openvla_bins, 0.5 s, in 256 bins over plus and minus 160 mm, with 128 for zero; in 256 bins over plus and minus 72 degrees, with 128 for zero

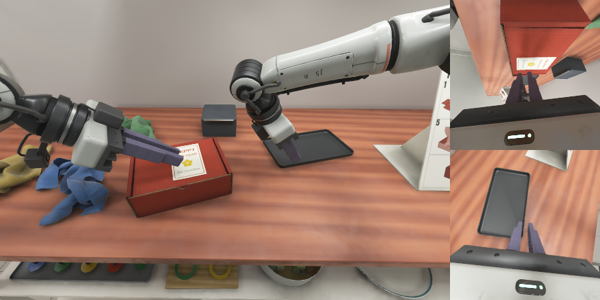R 187 12 509, 56 54 63, 23 63 -74, 16. L -108 13 393, 66 29 69, -46 -57 68, 15. Base. Camera 392, 0 -77 -64

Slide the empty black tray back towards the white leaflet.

128 128 128 128 128 128 32 72 107 104 128 128 128 140 128 128 128
